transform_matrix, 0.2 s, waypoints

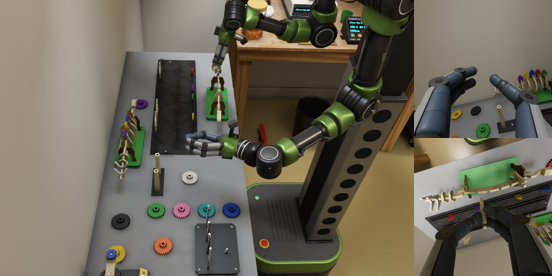R 410 -237 1048, 23 9 -97, 16 98 13, 0, tips 0 -8 144, 12 9 146, -12 8 146. L 526 280 1127, 99 -5 12, -1 -94 -34, 22, tips 0 20 145, 12 -19 147, -12 -19 147. Base. Camera 546 1059 1945, -6 -69 -72, -100 4 5
right matrix: -0.961 0.156 0.230 0.410 0.181 0.979 0.093 -0.237 -0.211 0.131 -0.969 1.048; gripper: 0.000; thumb: 0.000 -0.008 0.144; index: 0.012 0.009 0.146; middle: -0.012 0.008 0.146
left matrix: -0.131 -0.008 0.991 0.526 -0.335 -0.941 -0.052 0.280 0.933 -0.339 0.121 1.127; gripper: 0.022; thumb: 0.000 0.020 0.145; index: 0.012 -0.019 0.147; middle: -0.012 -0.019 0.147
base: 0.000 0.000 0.000

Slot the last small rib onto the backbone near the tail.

right matrix: -0.982 -0.033 0.184 0.398 -0.011 0.993 0.120 -0.240 -0.187 0.116 -0.976 1.013; thumb: 0.000 0.011 0.135; index: 0.012 -0.007 0.138; middle: -0.012 -0.008 0.139
left matrix: -0.131 -0.008 0.991 0.525 -0.334 -0.941 -0.052 0.280 0.933 -0.338 0.121 1.128
